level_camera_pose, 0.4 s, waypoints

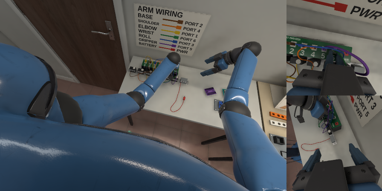R 373 619 493, -49 84 24, 44 0 90, 94. L 188 726 587, 12 87 48, 97 0 -26, 12. Camera 817, 0 90 44, 100 0 0
R593655373451584524544500590094 L547682397512587548597500474012

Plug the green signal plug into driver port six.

L547684397513587548597500474000
